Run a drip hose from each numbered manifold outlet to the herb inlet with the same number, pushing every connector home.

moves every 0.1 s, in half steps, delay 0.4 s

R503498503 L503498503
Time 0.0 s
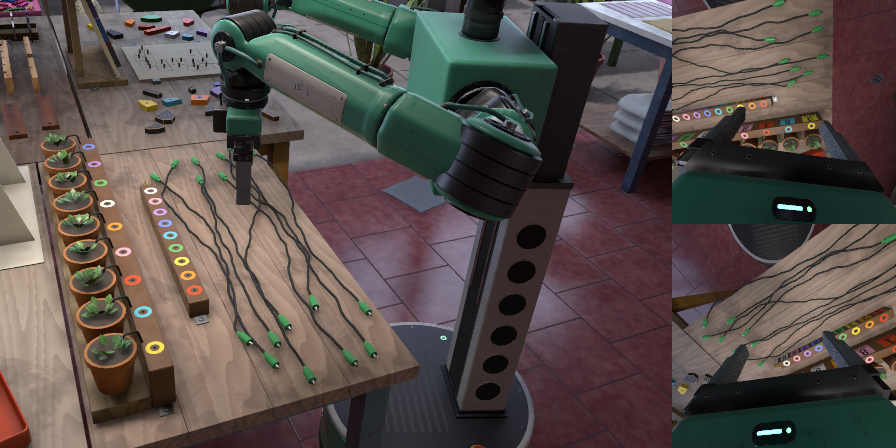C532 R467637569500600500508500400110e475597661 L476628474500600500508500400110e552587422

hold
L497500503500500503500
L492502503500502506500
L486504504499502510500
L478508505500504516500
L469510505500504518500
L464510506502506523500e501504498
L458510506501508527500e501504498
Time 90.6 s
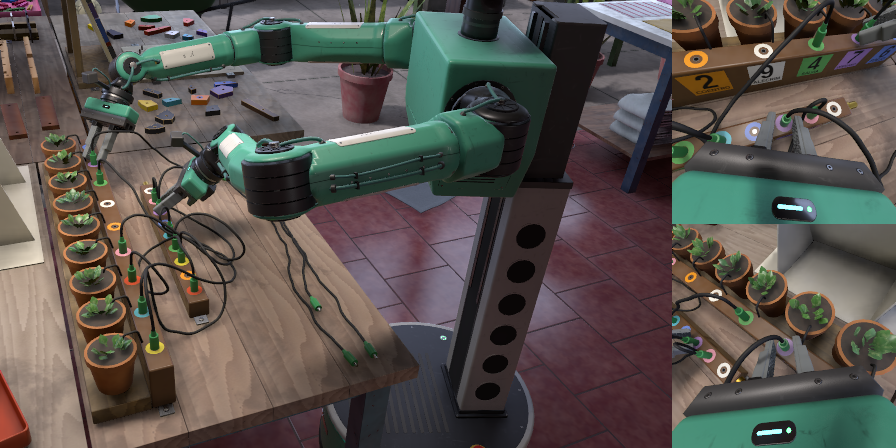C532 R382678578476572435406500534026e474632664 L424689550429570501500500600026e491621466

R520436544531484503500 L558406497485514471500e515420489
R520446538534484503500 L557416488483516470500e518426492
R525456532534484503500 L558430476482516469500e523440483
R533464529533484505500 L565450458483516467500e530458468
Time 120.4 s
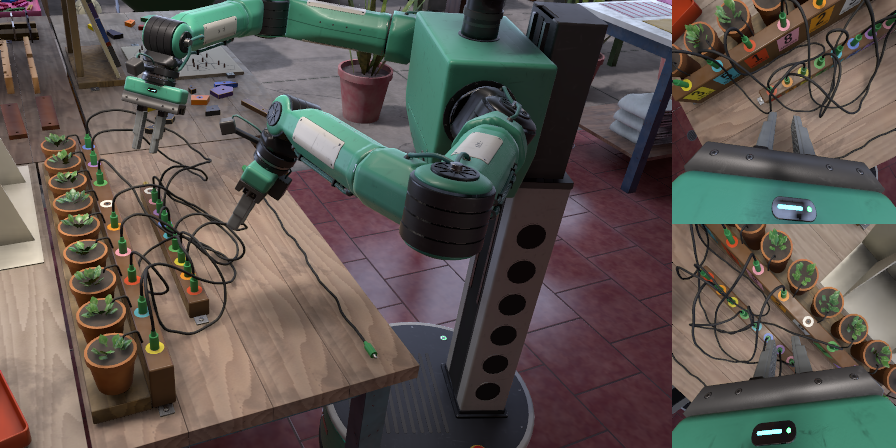C532 R421652546482592465402487516023e471609649 L472660496460591494525517595023e543600421

R549516581534486500500 L575506462482518469500
R548518583534488500500 L575510462482516469500
R546520582534488500500 L572512462481516470500
R546524579534488500500 L569516462481518470500
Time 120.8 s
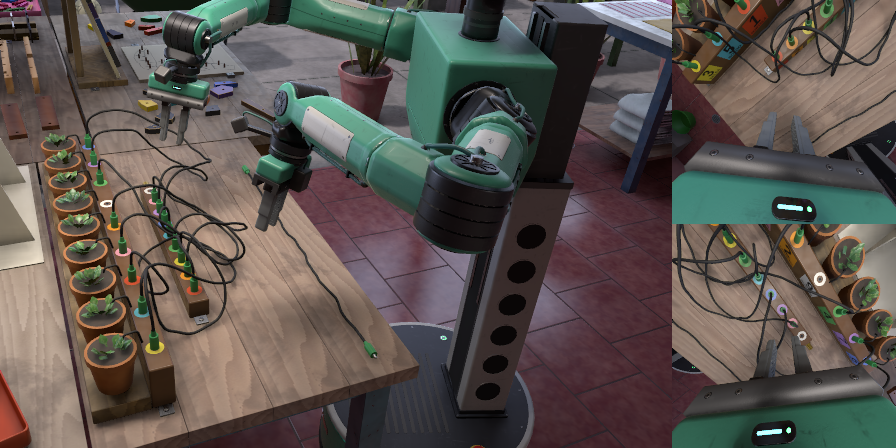C532 R430655563484598489401484503023e472603656 L486658490480597486542522588023e548598420

R544528575536486502500 L568520464482518469500
R541532575536486502500e507488511 L567526465482516469500e507508495
R541536572534486500500 L564532465482516472500
R540540571534488500500 L559538469482518472500
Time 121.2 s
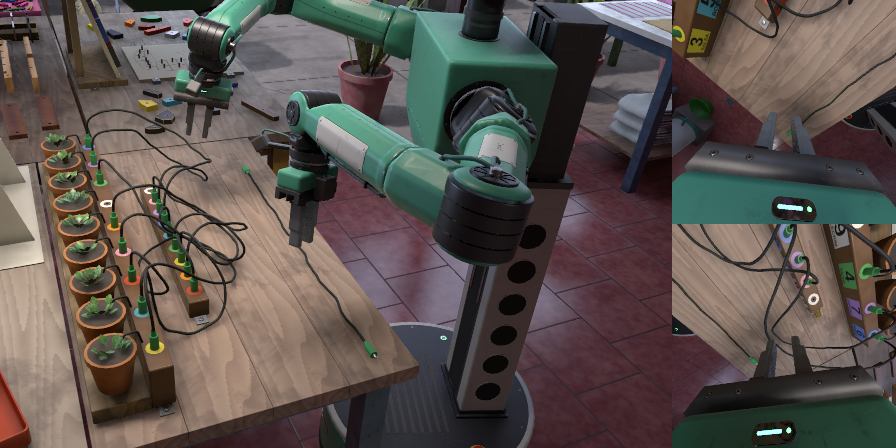C532 R440658580483598512402484489023e475599663 L501660481499597474558522579023e553600418

R538544569534488500500 L557544470481518470500
R538546567534488500500e499486486 L554546470482516469500
R536548565534488500500e498476475 L553548472483516470500
R535544561533488502500 L550548472482516472500
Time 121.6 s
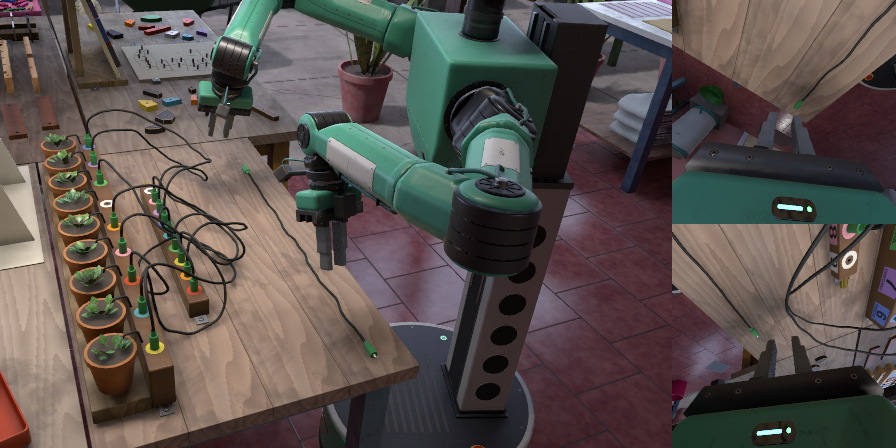C532 R449665595479592534404487475023e476597667 L515665473515591461571517568023e556603417

R531544553528488501500 L545546475484516476500
R521538537520492501500 L530540486489512482500
R511532518510496501500 L518532494495506490500
R505518507 L507518498
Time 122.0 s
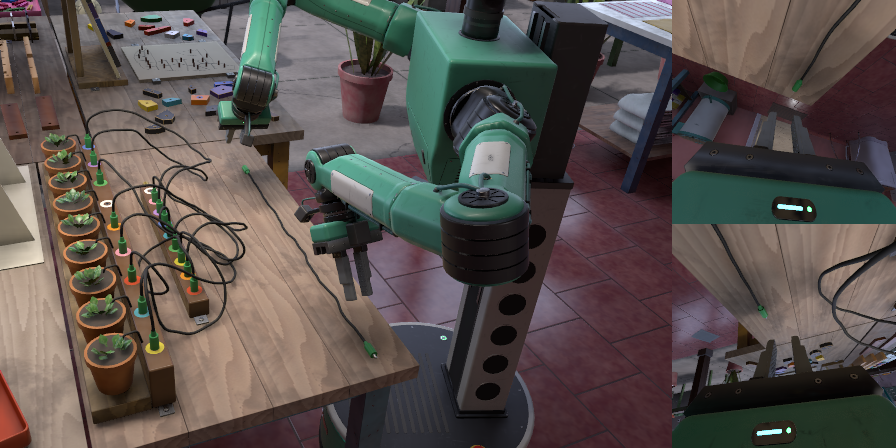C532 R456676610474580554407494464023e476595665 L527675467529580448582507556023e554607417

L503506500
hold
hold
hold
